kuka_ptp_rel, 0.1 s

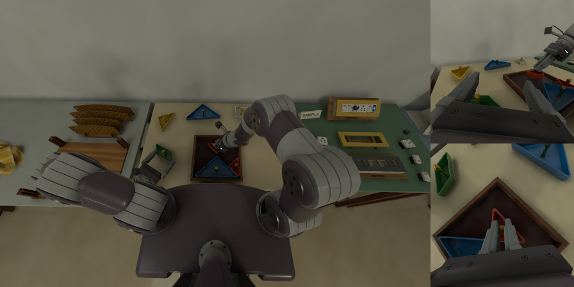R joints -18 14 72 79 120 23 24, 411 3 89, 29 45 -85, 83 -55 0, 15. L joints 71 57 54 95 -97 -82 149, 314 255 126, 87 -48 -7, -49 -87 -10, 94. Torso joints 780. Base. Camera 7 3 837, 48 1 -88, 2 -100 0

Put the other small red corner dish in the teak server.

R: PTP_REL {A1 -0.02, A2 0.32, A3 0.37, A4 -0.55, A5 0.32, A6 0.07, A7 -0.33}
R: GRIP(0.0)
